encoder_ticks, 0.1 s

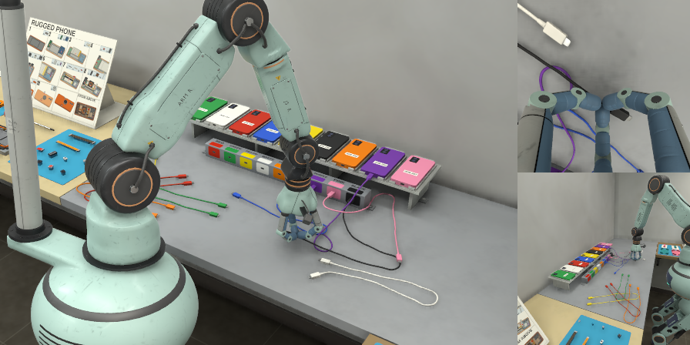R joints 32 32 124 13 18 -145, 317 -214 28, 0 0 -100, -20 98 0, 3, tips 0 -12 131, 8 3 132, -7 2 132. Torso joints 282. Base. Camera -865 -771 1019, 74 41 -53, 48 -87 0
2411,2415,3457,2192,2257,394,3,0,-12,131,8,3,132,-7,2,132,282,0,0,2048

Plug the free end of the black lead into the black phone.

2408,2410,3454,2186,2265,414,0,0,-11,131,2,1,129,-2,1,129,283,0,0,2048
